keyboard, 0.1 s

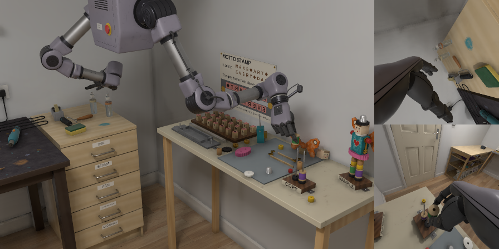R 387 651 1485, 41 91 -8, -37 9 -93, 11, tips 14 28 124, 22 64 125, 5 45 63, -12 43 56, -28 40 51. L -512 631 2155, -90 42 11, -23 -24 -94, 96, tips 15 12 123, 26 -105 124, 5 -106 125, -16 -106 122, -40 -102 103. Base. Camera 1643, -1 37 93, 100 3 0

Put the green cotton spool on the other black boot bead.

R> f1 s2 x11
